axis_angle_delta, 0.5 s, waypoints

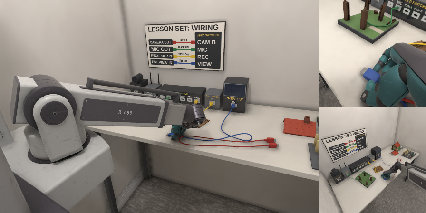R 562 -29 -3, -26 38 -89, 83 55 -1, 6, tips 18 30 104, 18 65 105, 6 36 87, -9 31 78, -18 32 70. Base. Camera -205 -535 596, 73 53 -43, 56 -83 -8

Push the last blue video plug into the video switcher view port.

position: 0.0 0.0 -0.1; gripper: 0.0; thumb: 0.1 1.3 -0.6; index: 0.2 -1.4 -0.8; middle: 0.0 -0.2 -0.4; ring: 0.0 -0.1 -0.4; little: 0.2 -0.1 -0.5
base: 0.0 0.0 0.0
